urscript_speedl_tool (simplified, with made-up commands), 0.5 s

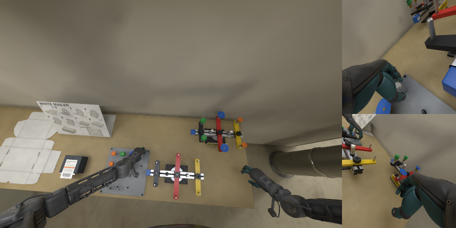R 427 782 -42, 0 100 1, -42 -1 91, 38, tips 15 20 124, 24 73 126, 6 74 125, -10 40 66. L -208 938 85, -1 100 -1, -43 -1 -90, 28, tips 15 -25 125, 23 -69 126, 7 -68 125, -10 -40 66. Base. Camera 1836, 0 92 40, 100 0 0

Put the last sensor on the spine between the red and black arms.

right: speedl(in_tool([0.000, 0.000, 0.000, 0.00, 0.00, 0.00]), a=5)
right: rq_move(154)
right: set_thumb([0.000, 0.000, 0.000])
right: set_index([0.000, 0.000, 0.000])
right: set_middle([0.000, 0.000, 0.000])
right: set_ring([0.000, 0.000, 0.000])
left: speedl(in_tool([0.000, 0.001, 0.001, 0.00, 0.00, 0.00]), a=5)
left: rq_move(231)
left: set_thumb([0.000, -0.022, 0.000])
left: set_index([0.000, 0.014, 0.000])
left: set_middle([0.000, 0.020, 0.000])
left: set_ring([0.000, 0.000, 0.000])
set_base([0.000, 0.000, 0.000])
